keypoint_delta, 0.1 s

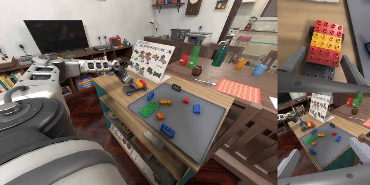R 309 50 24, -17 38 91, 98 -4 21, 110. L -32 379 622, 55 78 30, 47 0 -88, 77. Base. Head 46 36. Camera 430, 0 59 81, 100 0 0

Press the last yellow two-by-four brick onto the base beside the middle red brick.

R500500500 L501489499
